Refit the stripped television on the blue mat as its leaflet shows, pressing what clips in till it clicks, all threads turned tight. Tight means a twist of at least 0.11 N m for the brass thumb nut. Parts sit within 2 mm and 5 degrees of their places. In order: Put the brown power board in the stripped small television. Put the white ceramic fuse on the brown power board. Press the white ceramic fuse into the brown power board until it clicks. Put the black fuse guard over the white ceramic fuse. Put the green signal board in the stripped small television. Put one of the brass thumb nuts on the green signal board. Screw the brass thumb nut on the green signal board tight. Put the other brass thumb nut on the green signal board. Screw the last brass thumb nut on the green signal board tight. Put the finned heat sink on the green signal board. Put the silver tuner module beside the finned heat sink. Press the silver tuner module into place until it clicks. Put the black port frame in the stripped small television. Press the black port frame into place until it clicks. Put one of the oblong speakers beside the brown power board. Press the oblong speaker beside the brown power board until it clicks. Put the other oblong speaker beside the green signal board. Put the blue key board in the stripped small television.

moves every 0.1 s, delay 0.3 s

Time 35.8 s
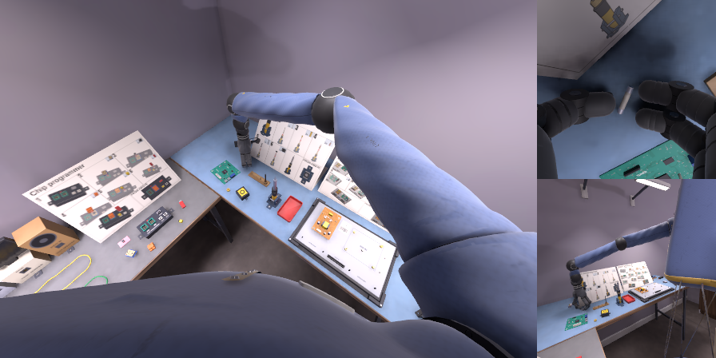C554 R470699424500600497514497401019t500479658i515520660m485520660e546575359 E514554

Rt500503500i500495500m500495500
Rt500504500i500495500m500495500
Rt500504500i500495500m500495500
Rt500504500
Rt500499500i500499500m500499500
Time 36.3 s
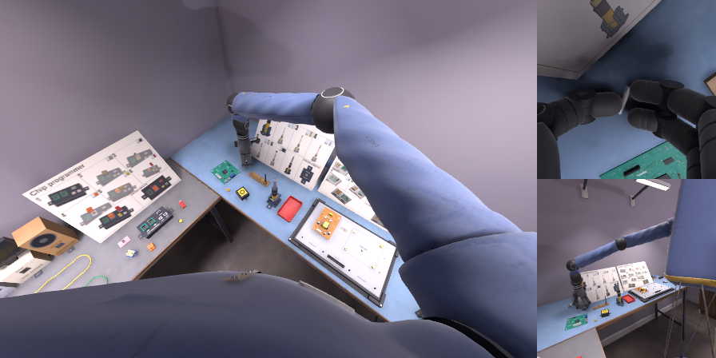C554 R470699424500600497514497401005t500485658i515512660m485512660e546575359 E514554

Rt500501498i500498498m500498498
Rt500502498
hold
Rt500504498i500498499m500498499
Ri500497499m500497499
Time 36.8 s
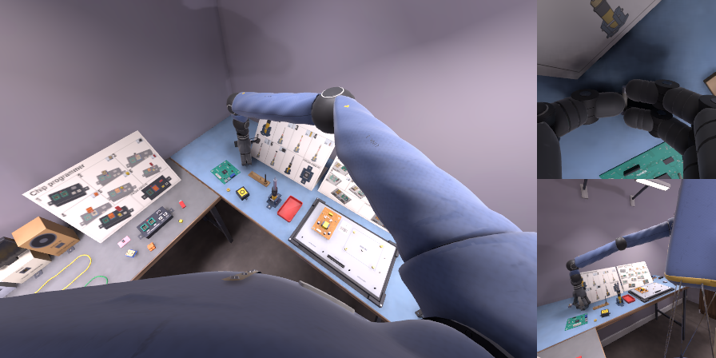C554 R470699424500600497514497401000t500487658i515508660m485508660e546575359 E514554

Rt500505498
hold
hold
R500497499
R500495499
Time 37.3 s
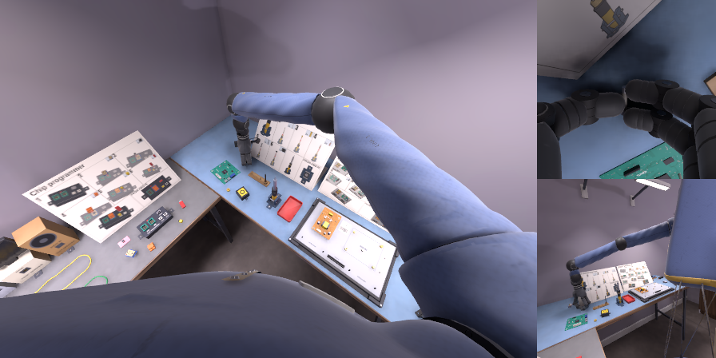C554 R470699424500600497514497401000t500487658i515508660m485508660e546575359 E514554

R500493499
R500491499
R500489499
R500488499
R500492499
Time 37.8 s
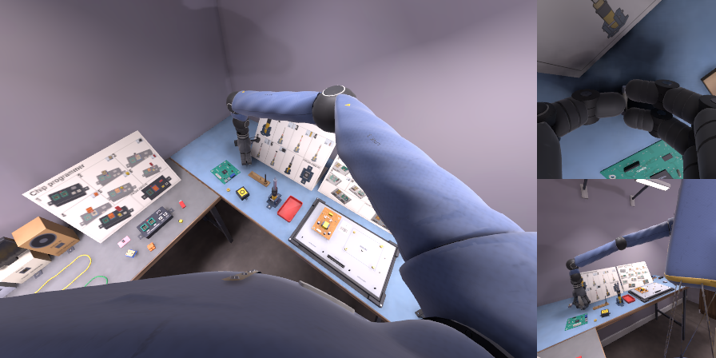C554 R470697424500600497514497401000t500487659i515508660m485508660e546574359 E514554

hold
hold
R499493499
R499486499500499500500e496487502
R500480499499497500500e497478501
